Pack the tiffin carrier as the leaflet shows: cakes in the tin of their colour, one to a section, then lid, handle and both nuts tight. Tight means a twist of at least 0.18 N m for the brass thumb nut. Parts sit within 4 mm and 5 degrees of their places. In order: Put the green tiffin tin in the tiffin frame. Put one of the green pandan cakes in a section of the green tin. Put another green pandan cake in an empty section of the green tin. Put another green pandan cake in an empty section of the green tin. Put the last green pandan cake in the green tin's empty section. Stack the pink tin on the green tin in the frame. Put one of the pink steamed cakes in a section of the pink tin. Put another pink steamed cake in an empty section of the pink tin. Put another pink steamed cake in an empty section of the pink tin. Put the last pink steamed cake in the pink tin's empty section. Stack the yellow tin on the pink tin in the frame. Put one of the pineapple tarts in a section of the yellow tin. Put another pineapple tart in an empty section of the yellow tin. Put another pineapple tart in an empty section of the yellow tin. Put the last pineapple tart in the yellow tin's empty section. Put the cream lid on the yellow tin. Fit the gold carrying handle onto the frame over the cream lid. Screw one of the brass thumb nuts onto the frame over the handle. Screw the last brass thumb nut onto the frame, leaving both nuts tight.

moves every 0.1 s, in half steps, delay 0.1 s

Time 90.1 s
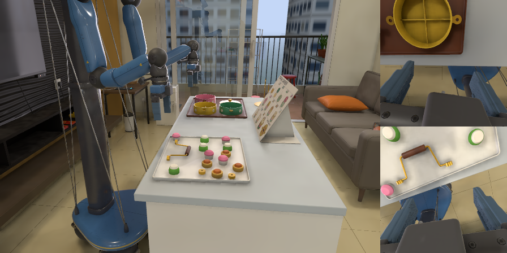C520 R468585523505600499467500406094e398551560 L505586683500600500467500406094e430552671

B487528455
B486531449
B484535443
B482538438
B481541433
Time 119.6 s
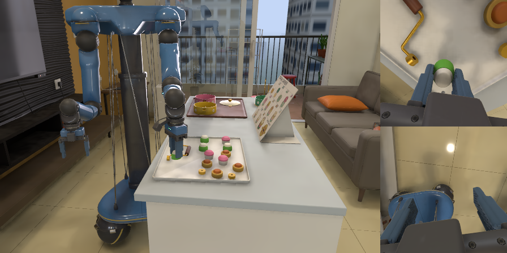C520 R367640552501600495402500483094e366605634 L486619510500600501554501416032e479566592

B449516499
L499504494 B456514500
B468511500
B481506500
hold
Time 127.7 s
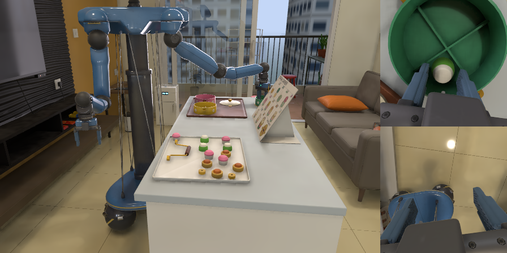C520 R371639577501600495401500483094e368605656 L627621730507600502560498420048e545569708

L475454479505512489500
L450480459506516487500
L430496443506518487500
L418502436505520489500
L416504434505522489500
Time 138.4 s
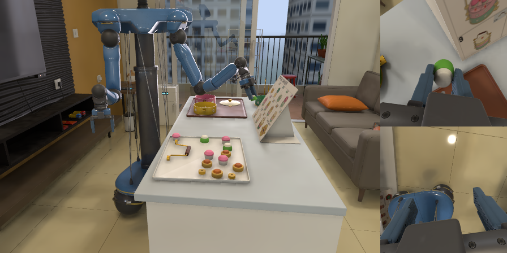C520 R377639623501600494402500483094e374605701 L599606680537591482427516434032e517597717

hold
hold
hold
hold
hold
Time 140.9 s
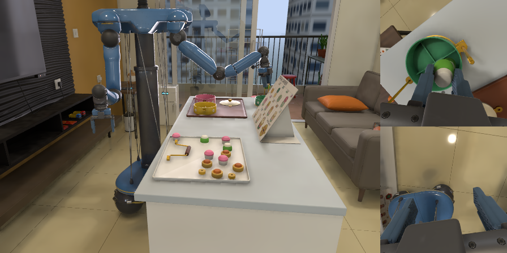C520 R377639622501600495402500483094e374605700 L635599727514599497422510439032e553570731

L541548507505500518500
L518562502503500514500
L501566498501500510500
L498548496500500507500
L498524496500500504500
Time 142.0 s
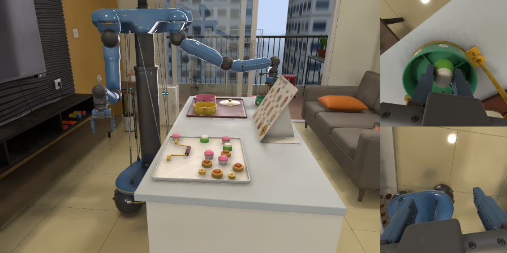C520 R376640622501600495402500483094e374605700 L640615727500600500421500439032e561558731

L498516499
L499530502
L499540502
L499544502
L500540500
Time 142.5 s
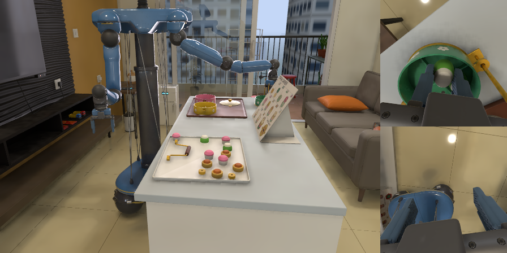C520 R376640622501600495402500483094e374605700 L640622728500600500421500439032e561558731

L500526500
L500514500498500499516
hold
hold
hold
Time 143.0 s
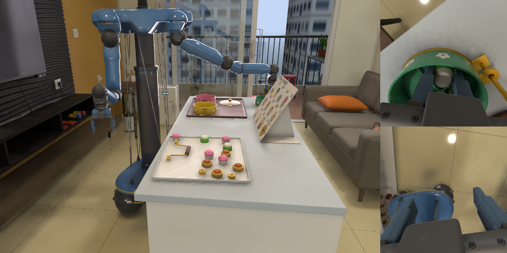C520 R376640622501600495402500483094e374605700 L640628728500600500421500439043e561557731

L500500500
hold
hold
hold
L500486500
L500468500501500498500
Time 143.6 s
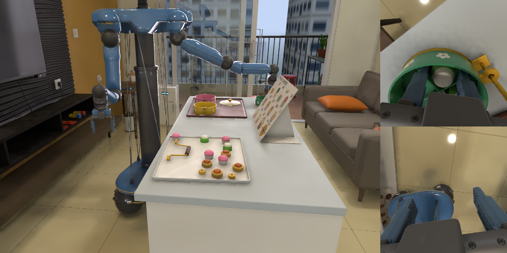C520 R376640622501600495402500483094e374605700 L640626728500600499421500439048e561558731

L500444500500500496500
L500422500500500496500
L502404501500500493500
L498400499499500490500
L477424495499500487500
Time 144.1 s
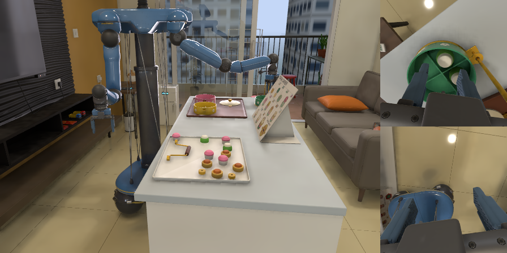C520 R376640622501600495402500483094e374605700 L640605728507600500421505439048e558563731

L454454490495500485500
L437476483493500481500
L425494476493500477500
L416510465492498476500
L420516444490498482500
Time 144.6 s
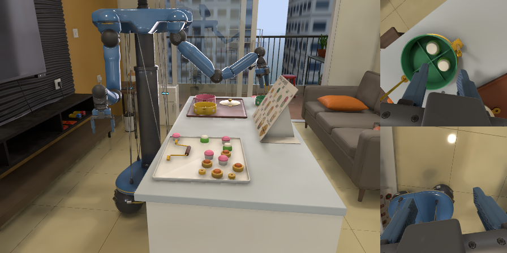C520 R376639622501600495401500483094e374605700 L623599722527596494424517438048e540585730

L430518424489498488500
L442518408489500495500
L452518400489500498500
L459518398492498497500
L459516400493498496500
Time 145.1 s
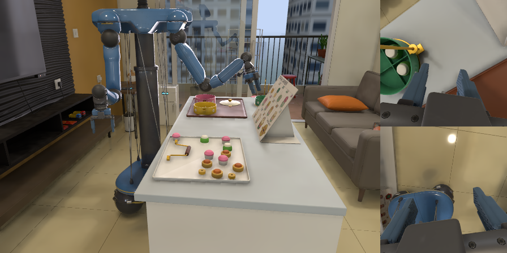C520 R376640622501600495402500483094e374605700 L607603698534593486426517435048e524595723

L459514408494498494500
L465512421494498494500
L476508444
L486504467
L494502484
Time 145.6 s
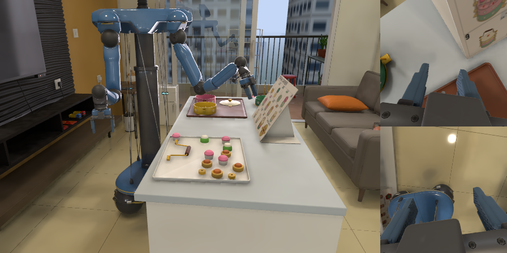C520 R376640622501600495402500483094e374605700 L598606680537591483427517434048e517597717

hold
hold
hold
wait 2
B503499500
B509497500
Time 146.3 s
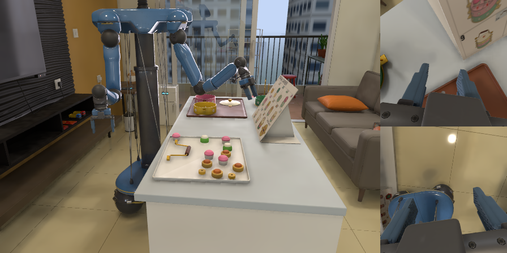C520 R376639622501600495401500483094e374605700 L598606679537591483427517434048e517597717

B516495500
B521493500
B526492500
B531490499
L500500500 B534489499
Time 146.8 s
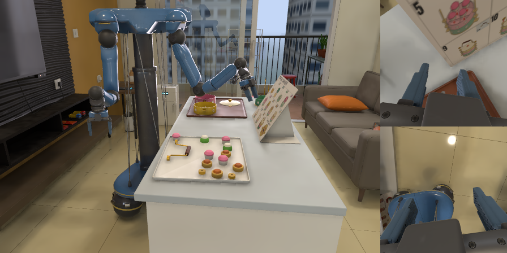C520 R374639609501600495401500483094e372605687 L596606666537591482427517434048e515597704

B536489500
B537488500
B538488500
B538488500
B536489499
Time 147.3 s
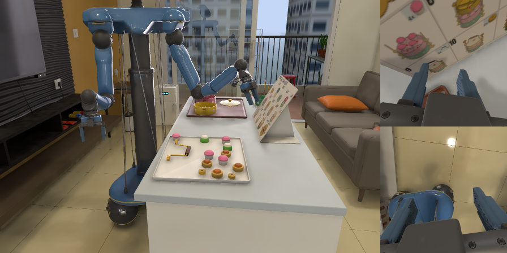C520 R371640587501600495401500483094e370605666 L594606644537591483427517434048e512597683

B533489499
B529491500
B525492500
B520494500
B514495500
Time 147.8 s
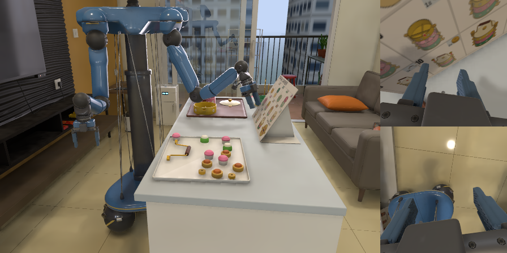C520 R369640571501600495401500483094e367605650 L591606628537591483427517434048e510597667

B508497500
hold
hold
hold
hold
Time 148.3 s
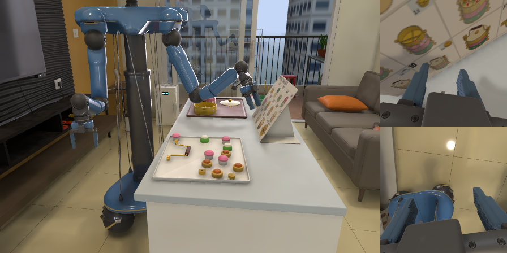C520 R369639570501600495401500483094e367605648 L591606626537591482427517434048e509597665

hold
L494502487502500501500
L484504473502500504500
L472506451503500507500
L460508432504500509500
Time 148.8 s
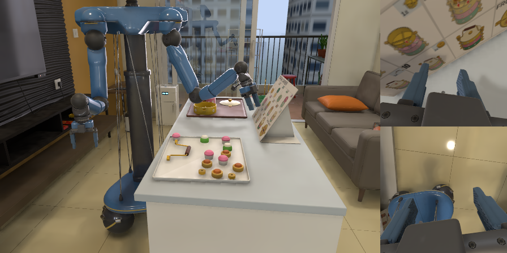C520 R369639570501600495401500483094e367605648 L587607620534593484426516434048e509597662

L452512415505502510500
L448514407505502510500
L445514403504500512500
L445512403504500512500
L446512406506502513500
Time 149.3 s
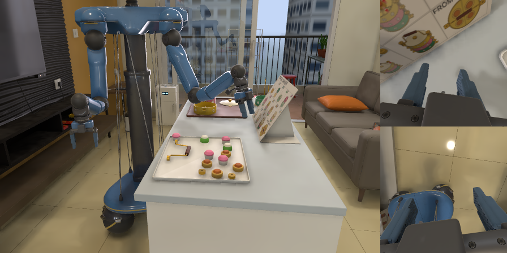C520 R369640569501600495401500483094e367605648 L573611595525596489425512435048e507594650

L446512406506502513500
L447512404504500512500
L447512404504500512500
L446512406504502512500
L446512406504502512500
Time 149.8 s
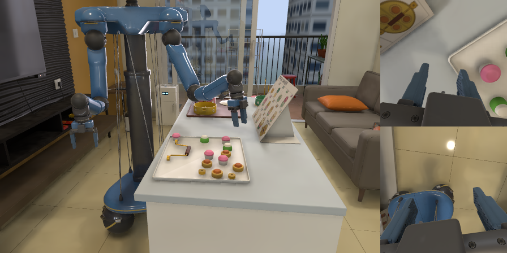C520 R369640569501600495401500483094e367605648 L558614570513599494423507436048e507585634

L446512406504502512500
L448512407504502512500
L450510411504500512500
L456508420502500511500
L469506445500500507500
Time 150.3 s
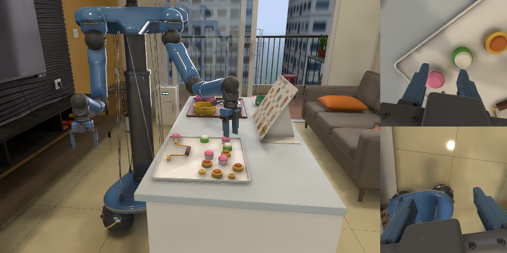C520 R369640569501600495401500483094e367605648 L543618545502600500422501437048e506570616

L483502468500500504500
L493500486
hold
L500500500
hold
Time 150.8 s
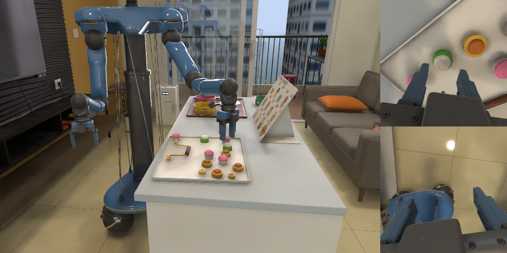C520 R369640569501600495401500483094e367605648 L540618541500600500422500437048e506566613

L500502500
L502510501
L503520502
L503534502
L504542500500500500497
L502538501
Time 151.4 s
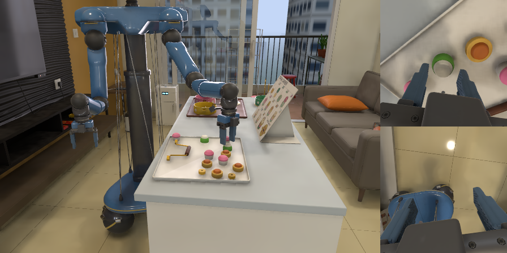C520 R369640569501600495401500483094e367605648 L541626541500600500422500437048e506566613

L500526500
hold
L500502500500500500497
hold
L500500500500500500497
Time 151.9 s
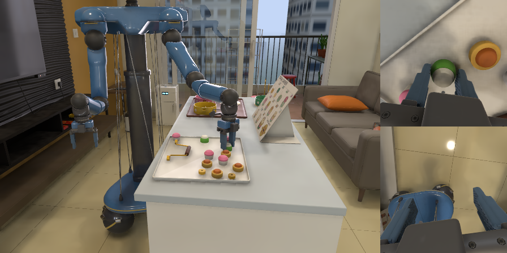C520 R369640569501600495401500483094e367605648 L541629541500600500422500437042e506565613

hold
L500498500500500500497
hold
hold
L499500502500500500497
hold
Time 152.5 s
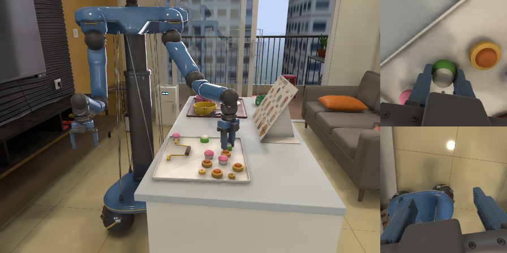C520 R369640569501600495401500483094e367605648 L541629541500600500422500437036e506565613

hold
L500498500500500500497
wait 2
L500488500
L500474500500500500497
L500456500
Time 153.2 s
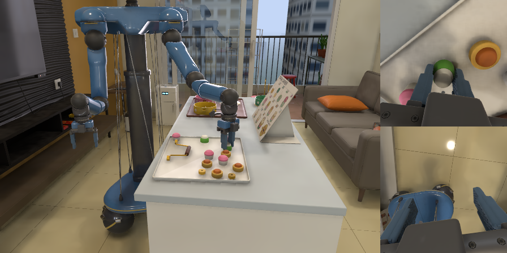C520 R369640569501600495401500483094e367605648 L541627541500600500422500437033e506565613

L500446500
L500452500
L499468502
L499484502
hold
